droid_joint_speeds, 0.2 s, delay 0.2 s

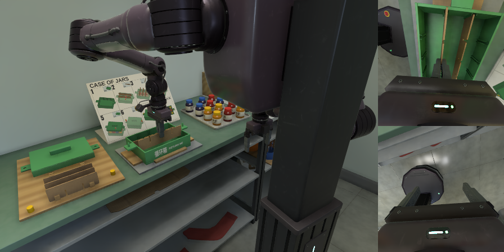R joints -32 -3 5 117 -4 -85 -2, 286 -245 804, 0 0 -100, 0 -100 0, 110. L joints 83 30 -111 90 -66 -6 71, 471 134 886, 0 1 -100, 98 18 1, 2. Torso joints 828. Base. Camera -378 443 1349, 80 -42 -43, -48 -88 -4

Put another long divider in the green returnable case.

[0.00, 0.00, 0.00, 0.00, 0.00, 0.00, 0.00, 0.00, -0.08, -0.03, -0.03, -0.09, 0.07, -0.03, -0.05, 1.00, 0.000, 0.000, 0.000, 0.00]
